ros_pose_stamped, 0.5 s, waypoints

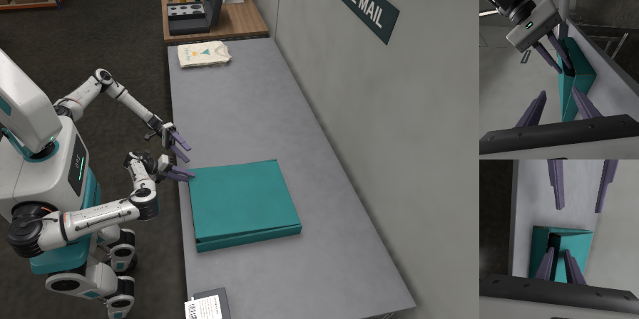R 489 125 96, 80 1 -60, 60 0 80, 27. L 489 241 120, 52 -85 -10, -20 0 -98, 67. Base. Camera 517 -763 1181, 14 65 -75, 98 -20 1
right_pose: {position: {x: 0.4888, y: 0.1247, z: 0.0955}, orientation: {x: 0.629, y: 0.636, z: 0.320, w: 0.313}}
right_gripper: {position: 0.0267}
left_pose: {position: {x: 0.4890, y: 0.2413, z: 0.1203}, orientation: {x: -0.260, y: 0.695, z: -0.658, w: 0.125}}
left_gripper: {position: 0.0667}
base: {forward: 0.0000, left: 0.0000, turn_left: 0.000}

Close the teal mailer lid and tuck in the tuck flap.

right_pose: {position: {x: 0.4868, y: 0.1247, z: 0.0975}, orientation: {x: 0.659, y: 0.667, z: 0.248, w: 0.244}}
right_gripper: {position: 0.0417}
left_pose: {position: {x: 0.4890, y: 0.2413, z: 0.1202}, orientation: {x: -0.260, y: 0.695, z: -0.658, w: 0.125}}
